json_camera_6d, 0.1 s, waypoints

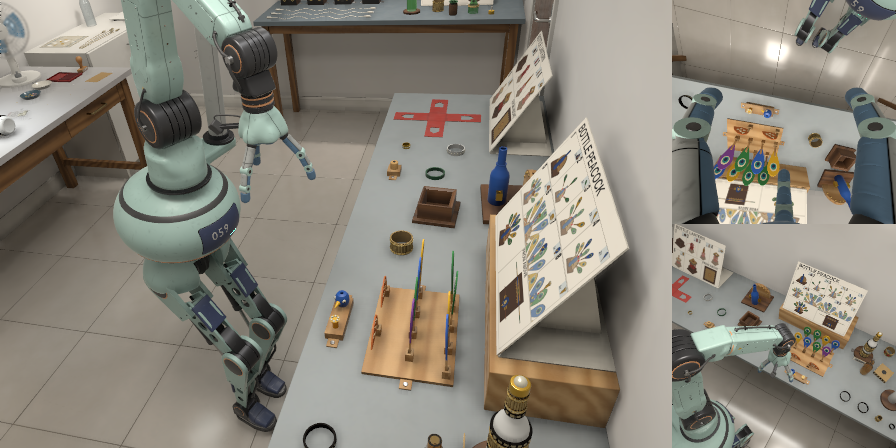R -132 -98 1074, 8 80 59, 52 -54 66, 142, tips 0 -82 147, 71 41 147, -71 41 147. Base. Camera 1650, -8 -80 -59
{"arm": {"position": [-0.132, -0.098, 1.074], "rotation": [-0.851, -0.256, 0.459, 0.520, -0.538, 0.663], "gripper": 0.142, "thumb": [0.000, -0.082, 0.147], "index": [0.071, 0.041, 0.147], "middle": [-0.071, 0.041, 0.147]}, "base": [0.000, 0.000, 0.000]}

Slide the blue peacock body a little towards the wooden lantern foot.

{"arm": {"position": [-0.132, -0.099, 1.074], "rotation": [-0.851, -0.258, 0.458, 0.520, -0.537, 0.664], "gripper": 0.142, "thumb": [0.000, -0.082, 0.147], "index": [0.071, 0.041, 0.147], "middle": [-0.071, 0.041, 0.147]}, "base": [0.076, 0.075, 0.103]}
